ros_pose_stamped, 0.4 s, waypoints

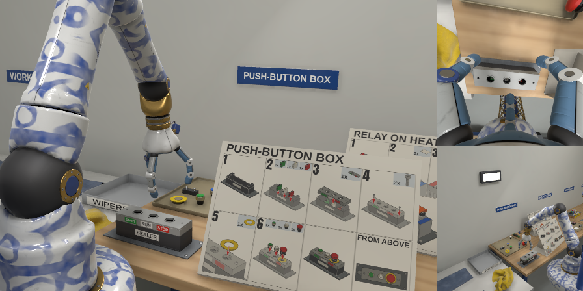R 503 24 138, 13 -4 -99, -50 -86 -3, 103, tips 0 -63 147, 50 29 147, -50 29 147. Base. Camera -373 -411 468, 92 31 -23, 32 -95 3
pose: {position: {x: 0.5034, y: 0.0243, z: 0.1382}, orientation: {x: 0.963, y: -0.260, z: 0.069, w: 0.002}}
gripper: {position: 0.1031}
thumb: {thumb_x: 0.0000, thumb_y: -0.0631, thumb_z: 0.1471}
index: {index_x: 0.0497, index_y: 0.0286, index_z: 0.1468}
middle: {middle_x: -0.0502, middle_y: 0.0293, middle_z: 0.1469}
base: {forward: 0.0000, left: 0.0000, turn_left: 0.000}

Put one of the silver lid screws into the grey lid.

pose: {position: {x: 0.5465, y: 0.0225, z: 0.1553}, orientation: {x: 0.963, y: -0.182, z: 0.198, w: -0.009}}
gripper: {position: 0.0722}
thumb: {thumb_x: 0.0000, thumb_y: -0.0504, thumb_z: 0.1466}
index: {index_x: 0.0338, index_y: 0.0191, index_z: 0.1403}
middle: {middle_x: -0.0343, middle_y: 0.0199, middle_z: 0.1414}
base: {forward: 0.0002, left: 0.0000, turn_left: 0.000}
